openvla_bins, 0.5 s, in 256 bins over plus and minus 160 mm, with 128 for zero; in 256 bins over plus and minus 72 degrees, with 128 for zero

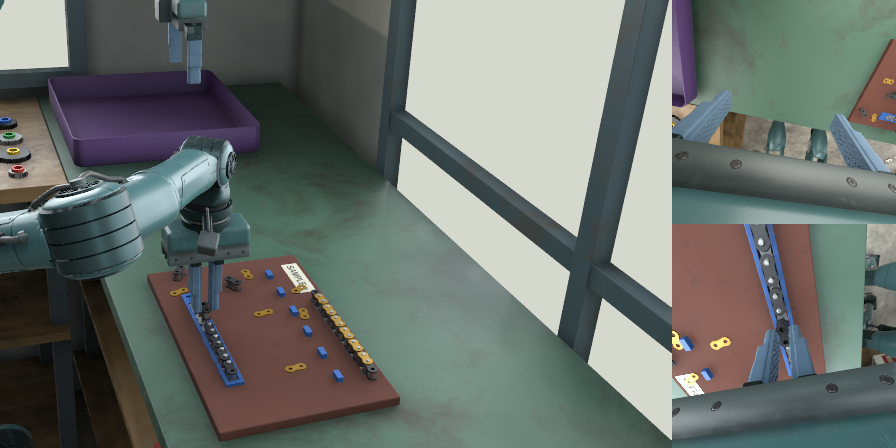R -182 107 1287, -7 90 43, -92 11 -37, 13. L -254 -266 1556, -7 90 44, 39 43 -82, 110. Base. Camera 727, 7 -90 -44

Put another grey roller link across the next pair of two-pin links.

127 137 133 128 128 128 0 128 128 128 128 128 128 255 128 128 128
